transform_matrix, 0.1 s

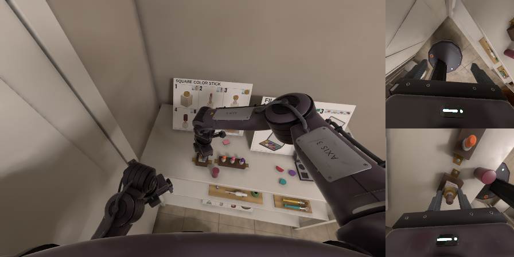R 520 -52 901, 0 0 -100, -94 -35 0, 38. L 284 132 1014, 0 -1 -100, 53 -85 0, 110. Base. Camera 130 0 1633, 61 -1 -80, -1 -100 0
right matrix: 0.352 -0.936 -0.001 0.520 -0.936 -0.352 -0.003 -0.052 0.002 0.002 -1.000 0.901; gripper: 0.038
left matrix: 0.849 0.529 -0.002 0.284 0.529 -0.849 -0.005 0.132 -0.005 0.003 -1.000 1.014; gripper: 0.110
base: 0.000 0.000 0.000

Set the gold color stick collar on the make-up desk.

right matrix: 0.077 -0.997 -0.003 0.520 -0.997 -0.077 -0.003 -0.053 0.002 0.004 -1.000 0.901
